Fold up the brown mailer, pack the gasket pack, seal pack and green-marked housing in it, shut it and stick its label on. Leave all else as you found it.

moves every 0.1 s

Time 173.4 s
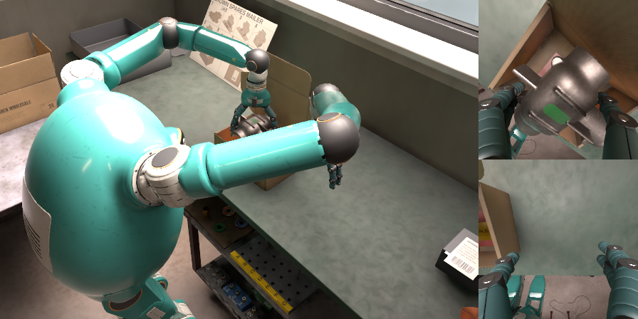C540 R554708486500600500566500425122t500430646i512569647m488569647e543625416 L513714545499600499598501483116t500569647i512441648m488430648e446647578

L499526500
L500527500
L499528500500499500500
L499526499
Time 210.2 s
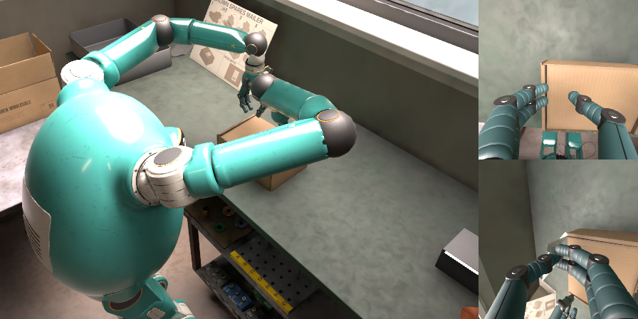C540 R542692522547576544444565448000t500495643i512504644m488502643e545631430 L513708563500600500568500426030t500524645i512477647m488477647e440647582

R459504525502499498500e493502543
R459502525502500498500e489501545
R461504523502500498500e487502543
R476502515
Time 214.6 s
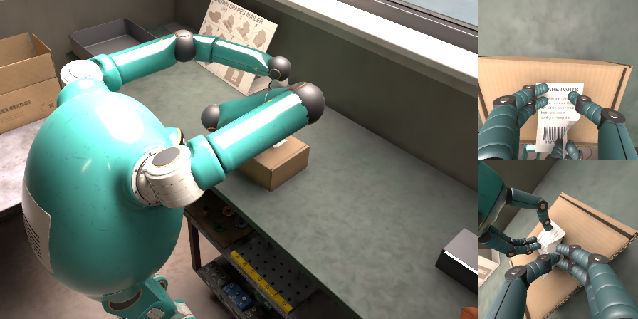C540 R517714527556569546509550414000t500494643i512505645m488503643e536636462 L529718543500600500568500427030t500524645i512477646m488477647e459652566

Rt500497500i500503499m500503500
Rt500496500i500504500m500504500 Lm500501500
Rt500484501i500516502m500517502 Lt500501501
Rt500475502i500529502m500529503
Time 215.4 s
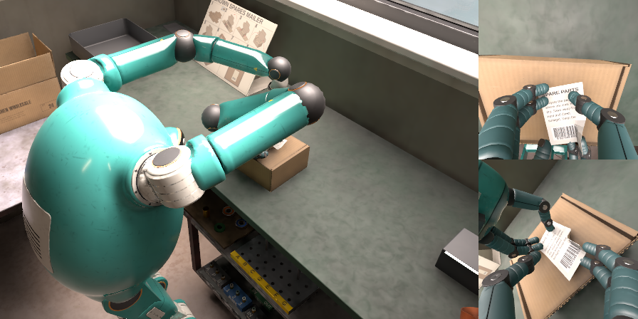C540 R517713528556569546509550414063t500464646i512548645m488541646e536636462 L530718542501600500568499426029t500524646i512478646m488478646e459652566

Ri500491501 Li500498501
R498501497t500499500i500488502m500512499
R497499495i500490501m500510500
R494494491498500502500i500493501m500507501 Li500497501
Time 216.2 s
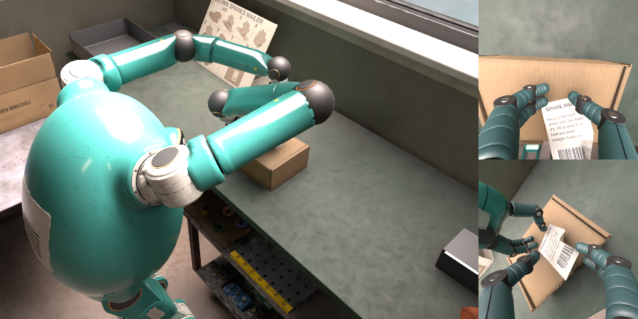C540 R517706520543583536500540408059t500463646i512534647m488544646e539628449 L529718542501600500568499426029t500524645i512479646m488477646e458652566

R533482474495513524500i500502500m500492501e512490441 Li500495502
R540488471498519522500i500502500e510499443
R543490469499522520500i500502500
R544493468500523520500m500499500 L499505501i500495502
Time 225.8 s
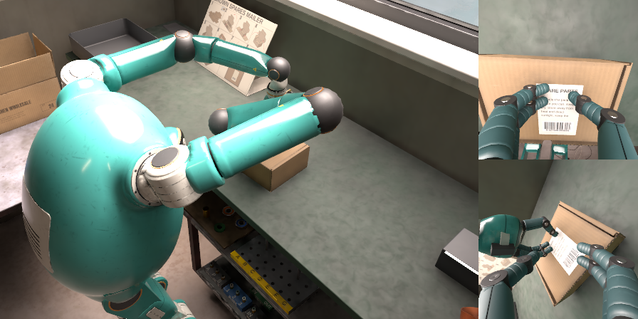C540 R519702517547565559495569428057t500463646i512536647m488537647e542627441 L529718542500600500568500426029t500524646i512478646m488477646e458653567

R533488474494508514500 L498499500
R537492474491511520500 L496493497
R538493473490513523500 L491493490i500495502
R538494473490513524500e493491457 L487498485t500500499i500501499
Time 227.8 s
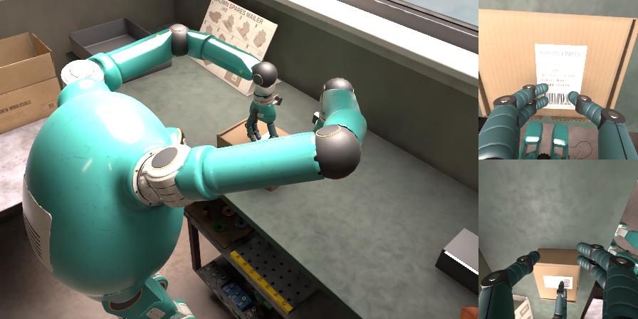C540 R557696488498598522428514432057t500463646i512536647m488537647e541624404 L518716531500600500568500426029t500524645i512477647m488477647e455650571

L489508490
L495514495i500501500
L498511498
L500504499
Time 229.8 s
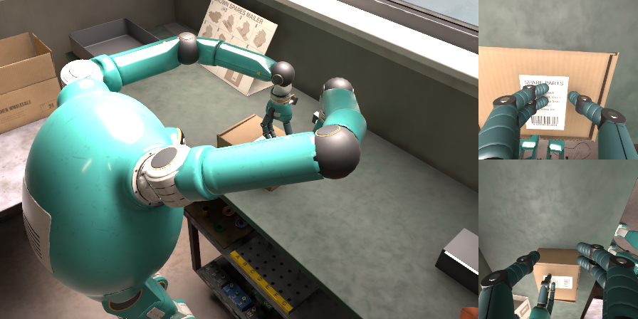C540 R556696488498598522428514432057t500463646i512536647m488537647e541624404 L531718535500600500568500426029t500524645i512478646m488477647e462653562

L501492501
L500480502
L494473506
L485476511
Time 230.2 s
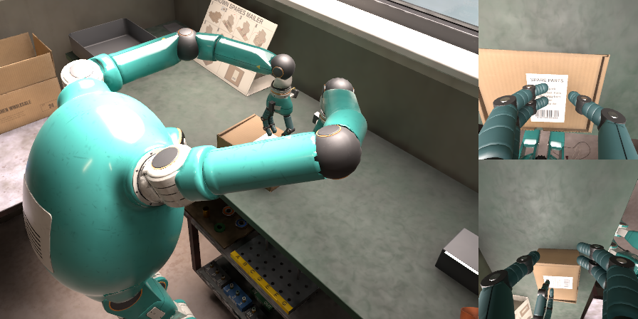C540 R557696488498598522428514432057t500463646i512536647m488537647e541624404 L531712536500600500568500426030t500524645i512477647m488477647e460649564

L476482521
L469486529
L465489532
L464489532
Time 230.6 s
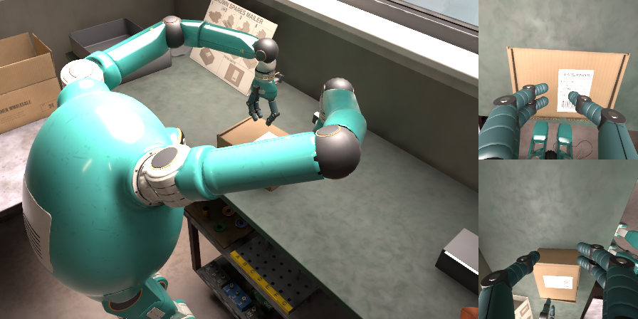C540 R557696488498598522428514432057t500463646i512536647m488537647e541624404 L520705546501600500568500426030t500524645i512477647m488477647e448644576

L465489531
L465489532
L465489532
L465489532
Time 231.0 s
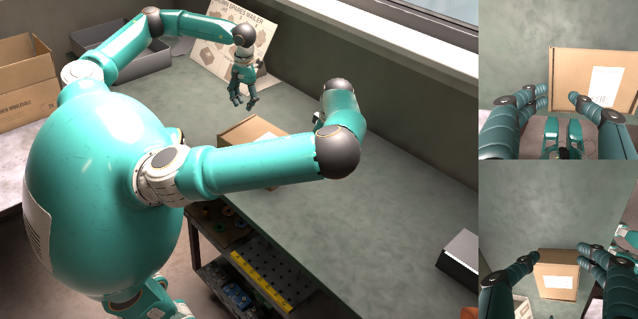C540 R557696488498598522428514432057t500463646i512536647m488537647e541624404 L503699561501600500568500426030t500524645i512477647m488477647e432642586

L465488532e461491514
L468489529e463491511
L480493518
L493499506
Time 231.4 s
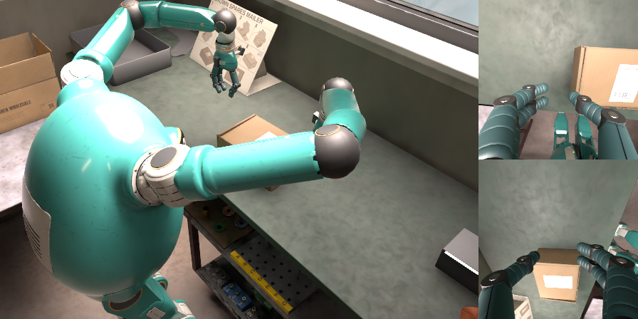C540 R556696488498598522428514432057t500463646i512536647m488537647e541624404 L491695573501600500568500427030t500524645i512477647m488477647e417639591

hold
hold
hold
hold
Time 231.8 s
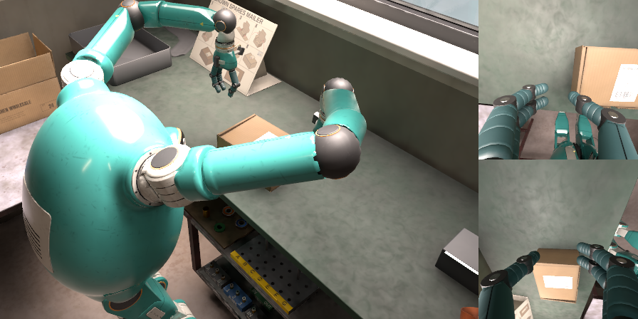C540 R557696488498598522428514432057t500463646i512536647m488537647e541624404 L490695573500600500568500426030t500524645i512477647m488477647e417639591

hold
R499500499
hold
hold
hold
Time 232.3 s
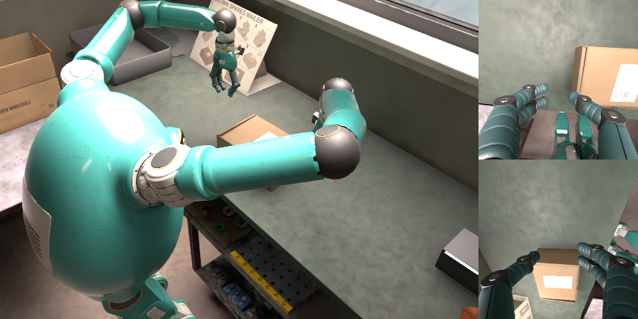C540 R556696488498598522428514432057t500463646i512536647m488537647e541624404 L490695573500600500568500426030t500524645i512477647m488477647e417639591

hold
hold
hold
hold
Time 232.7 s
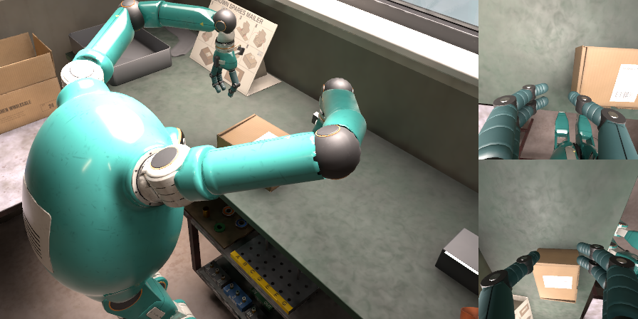C540 R556696488498598522428514432057t500463646i512536647m488537647e541624404 L490695573500600500568500426030t500524645i512477647m488477647e417639591

hold
hold
hold
hold
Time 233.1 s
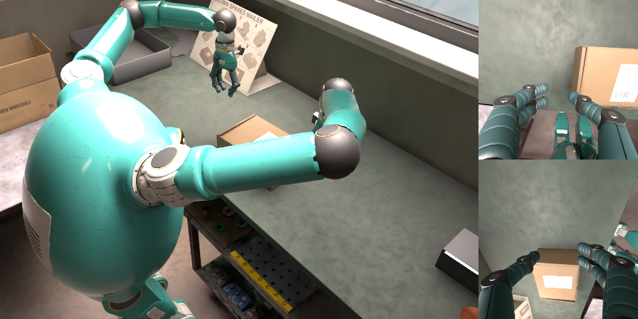C540 R556696488498598522428514432057t500463646i512536647m488537647e541624404 L490695573500600500568500426030t500524645i512477647m488477647e417639591

done
